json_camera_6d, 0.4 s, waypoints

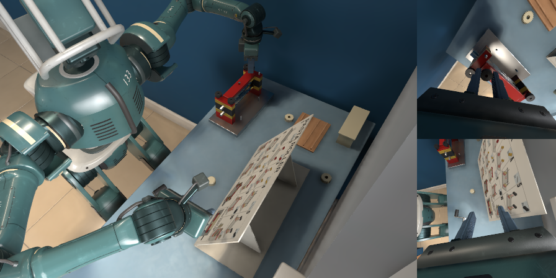R -22 155 728, 33 8 94, 84 43 -33, 50. L 157 -265 1171, 8 60 80, -14 80 -58, 25. Base. Camera 950, -7 -60 -80
{"right": {"position": [-0.022, 0.155, 0.728], "rotation": [0.432, -0.899, -0.073, 0.840, 0.430, -0.331], "gripper": 0.050}, "left": {"position": [0.157, -0.265, 1.171], "rotation": [0.986, 0.071, -0.148, -0.145, 0.800, -0.582], "gripper": 0.025}, "base": [0.000, 0.000, 0.000]}

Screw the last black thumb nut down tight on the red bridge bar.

{"right": {"position": [-0.022, 0.155, 0.728], "rotation": [0.432, -0.899, -0.073, 0.840, 0.430, -0.332], "gripper": 0.050}, "left": {"position": [0.160, -0.265, 1.173], "rotation": [0.986, 0.074, -0.151, -0.149, 0.801, -0.579], "gripper": 0.014}, "base": [0.000, 0.000, 0.000]}
